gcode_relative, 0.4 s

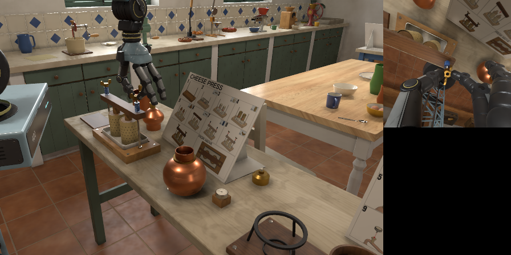R 433 305 251, -1 -1 -100, 71 -71 0, 13, tips 0 -18 175, 30 94 176, 0 18 178, -30 100 174. Camera 336 -713 580, 26 87 -42, 96 -28 0

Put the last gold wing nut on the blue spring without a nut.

G91 G1 X-0.9 Y0.9 Z-9.3 A0.0 B0.0 C-0.8 S0.0
